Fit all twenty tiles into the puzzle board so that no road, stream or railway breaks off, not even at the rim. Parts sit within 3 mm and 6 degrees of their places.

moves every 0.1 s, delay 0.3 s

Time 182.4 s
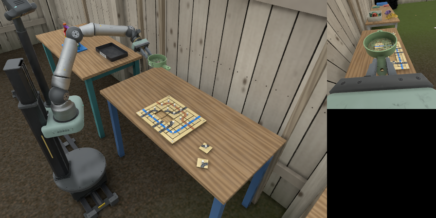C540 R474679598558547434425500434025e360640594

B476550500
B476553500
B475555500
B474556500
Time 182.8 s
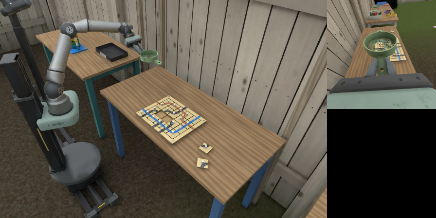C540 R460679614558548434425500434025e346640611

B474557500
B473559500
B472561501
B471563501
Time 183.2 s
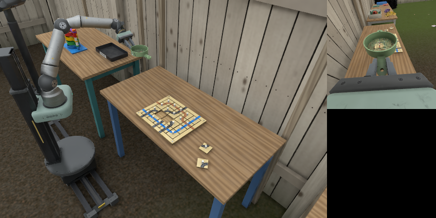C540 R442679634558547434425500434025e329640631

B470564500
B470565500
B470566500
B469567500
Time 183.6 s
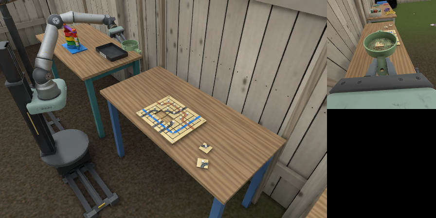C540 R423679657558548434425500434025e310640653

B469567500
B469568500
B469568500
B468568500
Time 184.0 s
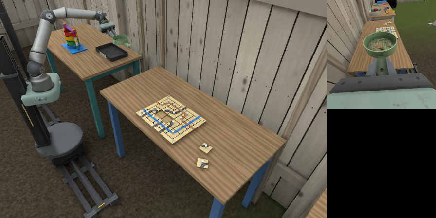C540 R402679681558547434425500434025e289640678

B468569500
B469569500
B469569500
B469568500
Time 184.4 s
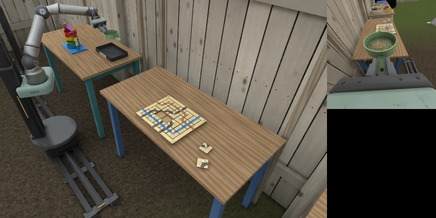C540 R380679706558547434425500434025e267640703

B468568500
B469567500
B470567500
B470566500
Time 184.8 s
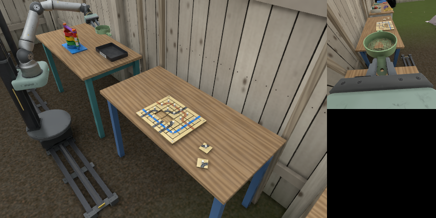C540 R359679731558547434425500434025e245640728

B470565500
B471563500
B471562500
B472561500
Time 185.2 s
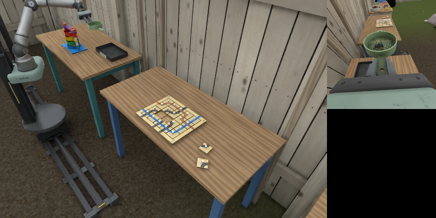C540 R337679756558547434425500434025e224640753

B473560500
B473558500
B474556501
B475554501
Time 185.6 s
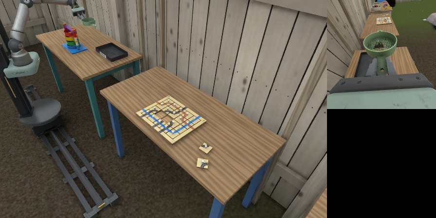C540 R317679779558547434425500434025e204640775

B476552500
B477550500
B478548500
B480545500
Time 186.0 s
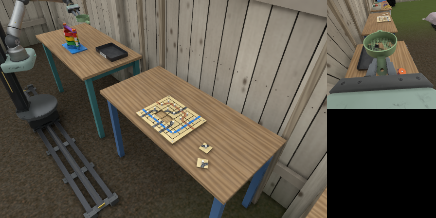C540 R299679800558547434425500434025e186640796

B481543500
B481540500
B482538500
B484535500
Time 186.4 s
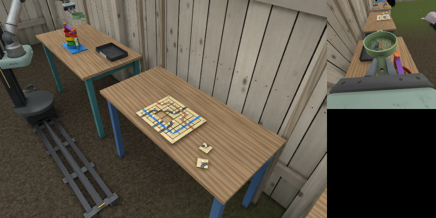C540 R284679818558547434425500434025e171640814

B485533500
B487530500
B488527500
B489524500
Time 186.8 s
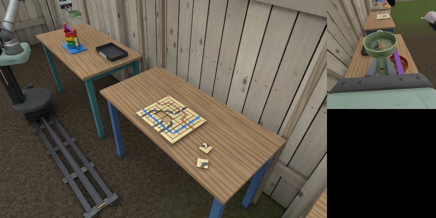C540 R272679832558547434425500434025e158640828

B490521500
B491518500
B493515500
B495512500
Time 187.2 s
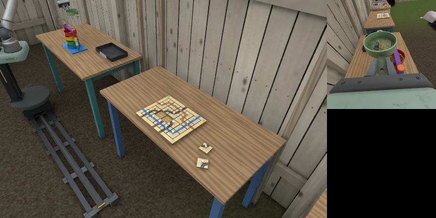C540 R263679842558547434425500434025e150640838

B496508500
B497505500
hold
hold
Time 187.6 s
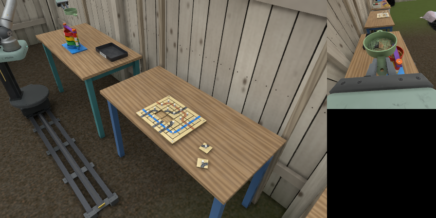C540 R258679847558547434425500434025e145640844

hold
hold
R499502503
R497505508
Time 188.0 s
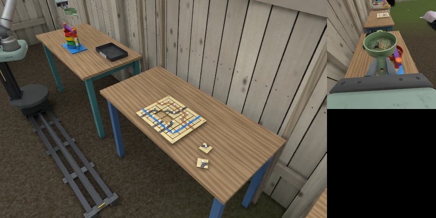C540 R257679848558547434425500434025e144640845

R492511519
R487516529
R484524538
R483532543
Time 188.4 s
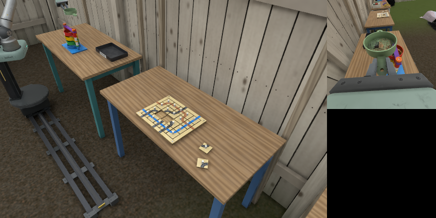C540 R257680850558548434425500434025e144640846

R482542545
R481549545
R481555545499501500500
R482560545e500544532
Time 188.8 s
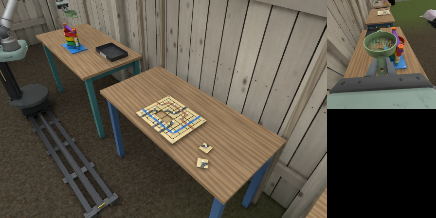C540 R250690865558547434425500434025e142647854

R482562544
R482561543
R484557539
R487552533
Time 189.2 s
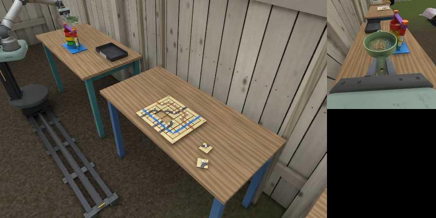C540 R242714885558547433424500435025e143663867

R491543523
R494536514
R497527506
R499520502
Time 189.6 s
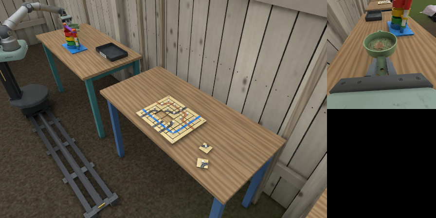C540 R235739903558547433424500435025e145684876

R500512500
R500506500
R500504500
R500505500
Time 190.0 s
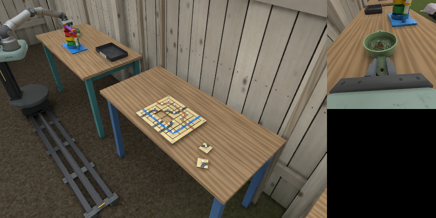C540 R233752906558547433424500434025e147694878

R500504500
R500503500
hold
R500501500500500500521
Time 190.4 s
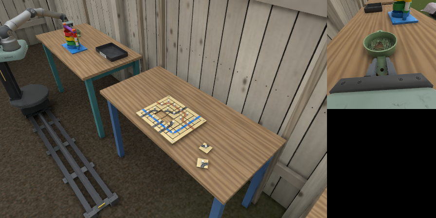C540 R233755906558547433425500434025e147695879

R500501500
hold
hold
hold
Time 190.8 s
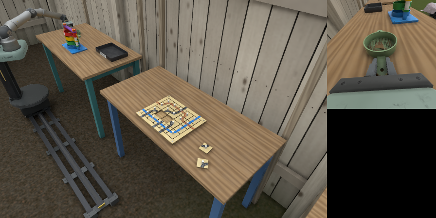C540 R233756906558547433425500434027e147696879

hold
R500495500
R500489500
R500481500
R500474500
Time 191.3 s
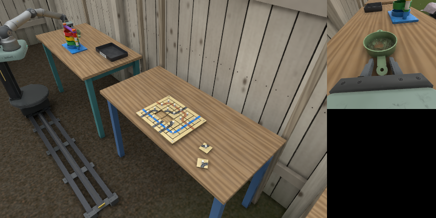C540 R233756906558547433425500434046e147696879

R501465497
R504459491
R509453480e492463490
R513450468e491457486
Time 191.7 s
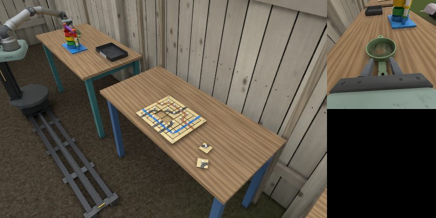C540 R233746906558547433425500434046e146691878

R517446458
R519445453
R520445451
R520447451
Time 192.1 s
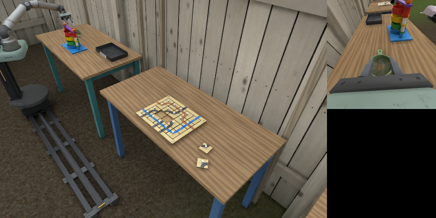C540 R238725896558547433425500434046e143675873

R521450451500500499500
R520452451
R519457453
R518463456e502479477
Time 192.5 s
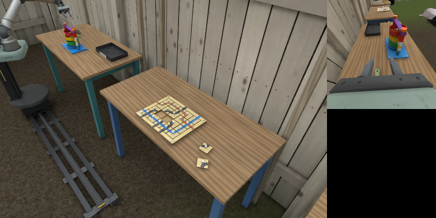C540 R246701874558547433425500434046e142655861

R515472465e501485483
R511479474e502490487
R507488484e501494492
R503495492
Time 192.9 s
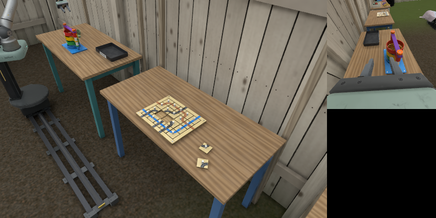C540 R255684854558547434425500434046e143643849

R501498498
hold
hold
hold
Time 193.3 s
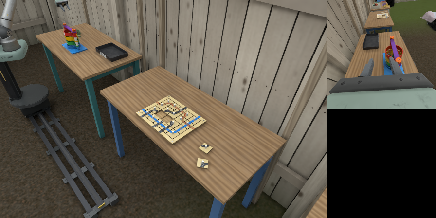C540 R257679848558547433425500434046e144640845

B501499500
B502496500
B504492500
B506487500
B508482500
B510478500
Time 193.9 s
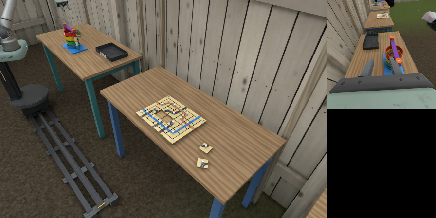C540 R258679848558547433425500434046e144640845

B512474500
B514470500
B516466500
B518462500
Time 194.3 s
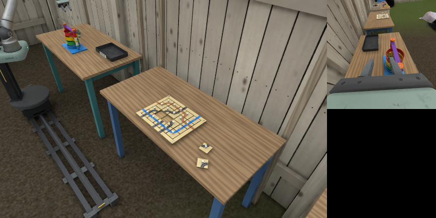C540 R263679841558547433425500434046e150640839

B519458500
B520455500
B522452500
B524449500
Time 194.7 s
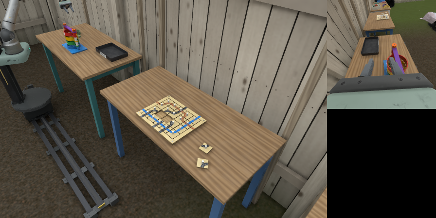C540 R274679829558547433425500434046e160640826

B525446500
B525443500
B527441500
R500500500 B528439500
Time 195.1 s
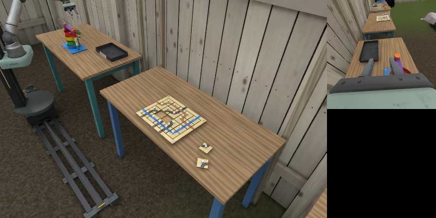C540 R289679812558547433425500434046e176640809

B528437500
B530436500
B531434500
B530433499
